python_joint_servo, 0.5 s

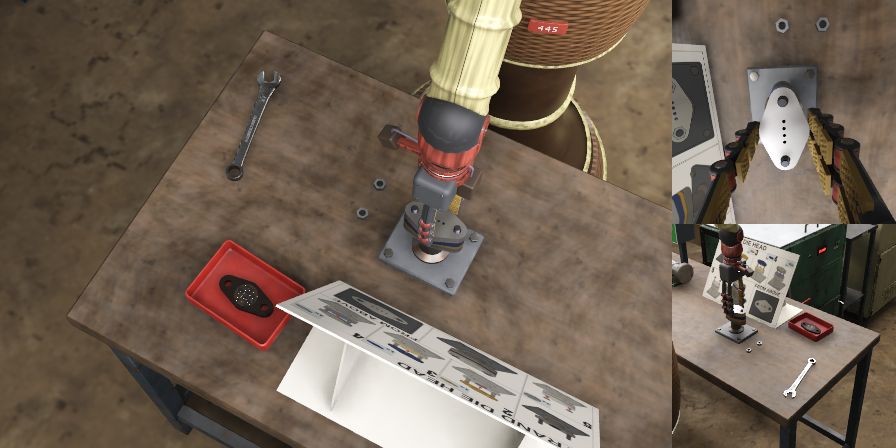R joints 15 24 44 86 0 26 -85, 550 -138 116, -1 0 -100, -94 34 1, 53. Torso joints 371. Camera 1139 -167 1356, -41 -8 -91, -15 99 -2
arm.servo_j([0.262, 0.424, 0.770, 1.493, 0.004, 0.455, -1.489])
arm.gripper.move(0.053)
torso.move(0.371)

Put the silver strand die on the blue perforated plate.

arm.servo_j([0.262, 0.426, 0.771, 1.492, 0.004, 0.454, -1.490])
arm.gripper.move(0.063)
